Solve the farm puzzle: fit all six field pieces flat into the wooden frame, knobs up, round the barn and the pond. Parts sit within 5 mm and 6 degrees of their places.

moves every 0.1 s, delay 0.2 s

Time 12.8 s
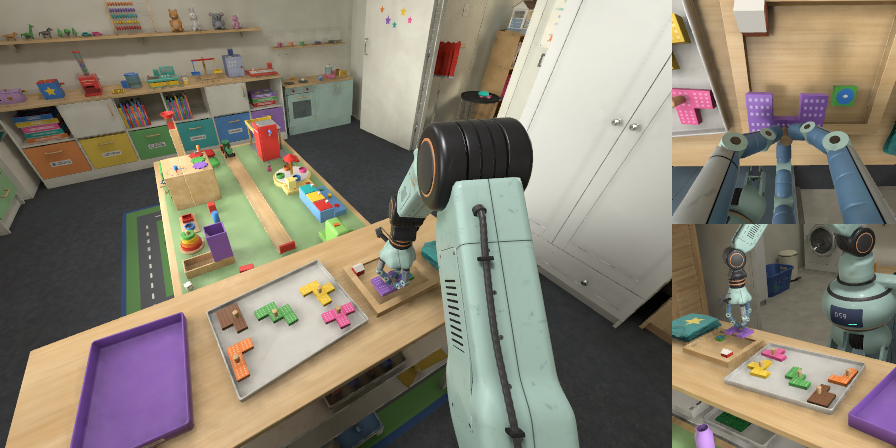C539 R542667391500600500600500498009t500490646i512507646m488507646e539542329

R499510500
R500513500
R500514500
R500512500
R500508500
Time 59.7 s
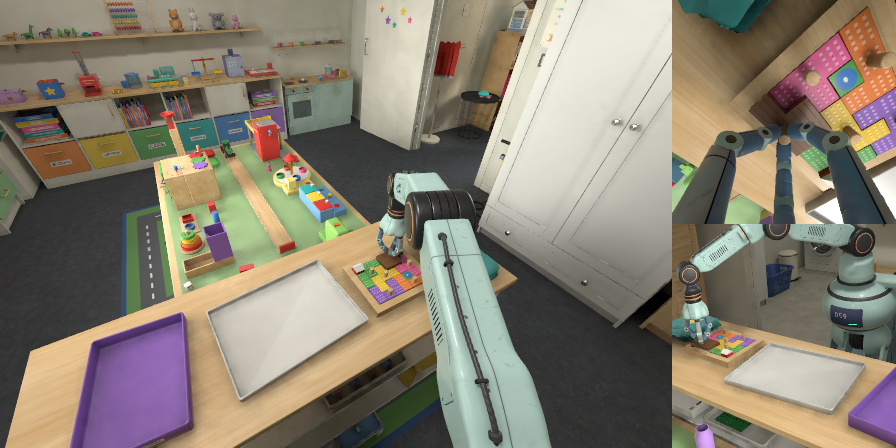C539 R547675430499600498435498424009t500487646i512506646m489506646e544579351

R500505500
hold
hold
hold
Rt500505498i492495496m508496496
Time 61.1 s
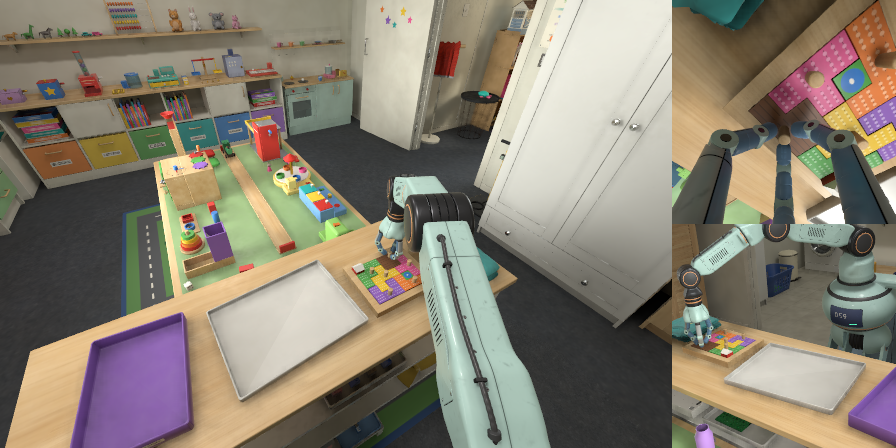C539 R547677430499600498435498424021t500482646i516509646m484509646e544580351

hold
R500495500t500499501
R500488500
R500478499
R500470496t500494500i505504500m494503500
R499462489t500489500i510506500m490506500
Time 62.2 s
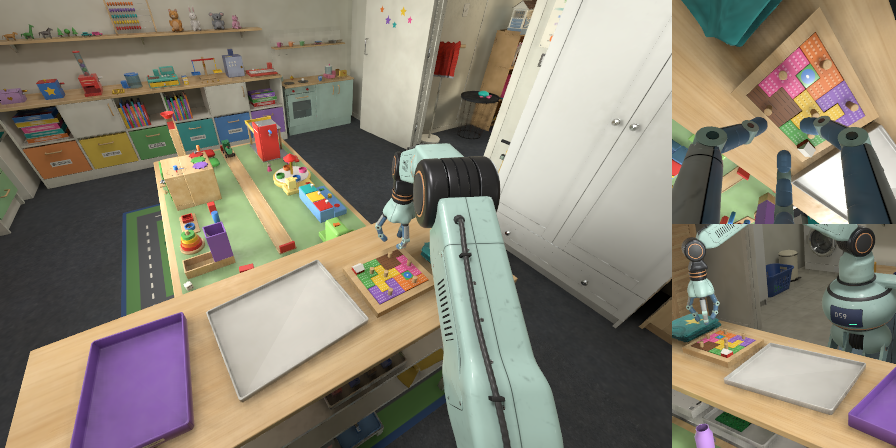C539 R547651419499600499435498424044t500469647i526515647m474515647e543555340

R500485486
R500492493
R500497498
hold
hold
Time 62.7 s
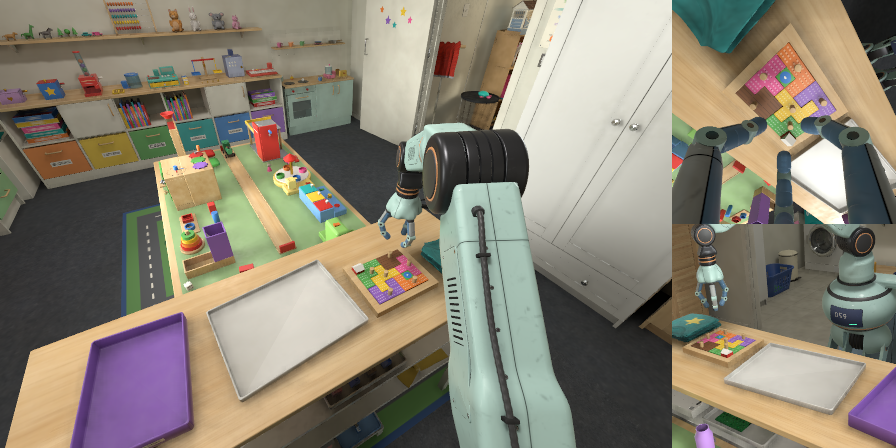C539 R546643413499600498435498424045t500469647i526515647m474515647e542546334

hold
hold
hold
hold
hold
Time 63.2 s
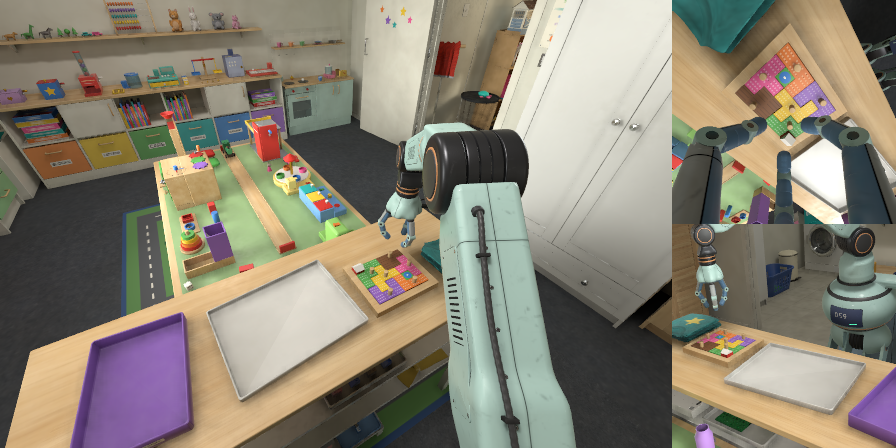C539 R546643413499600498435498424045t500469647i526515647m474515647e542546334

hold
hold
hold
hold
hold
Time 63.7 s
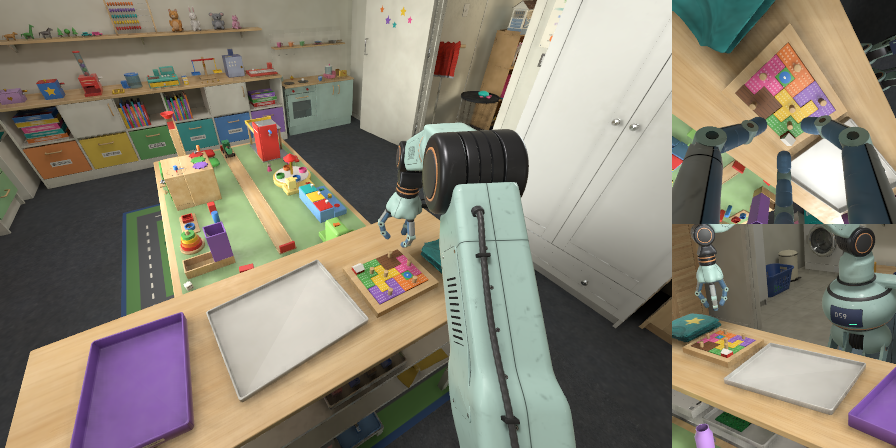C539 R546643413499600498435498424045t500469647i526515647m474515647e542546334

done
